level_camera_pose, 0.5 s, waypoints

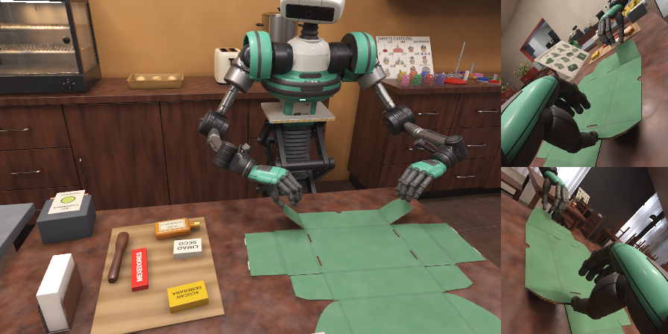R 118 492 803, 47 87 -17, 82 -50 -28, 33, tips 14 22 125, 21 70 125, 4 70 125, -12 71 122, -28 73 109. L 466 493 845, -42 87 -26, 74 49 45, 35, tips 13 -19 125, 21 -70 125, 4 -70 126, -12 -71 122, -28 -72 109. Base. Camera 1331, 1 44 90, 100 -2 0
R529623451547587483582450472033t500500500i500500500m500500500r500500500l500500500 L617623461458587474574549545035t500500500i500500500m500500500r500500500l500500500 B500500500

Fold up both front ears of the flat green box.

R522630449557580481576440474046t505494499i500510500m500510500r500509500l500509500 L623631461449580469569560541054t503510499i500489501m500489500r500490500l500490500
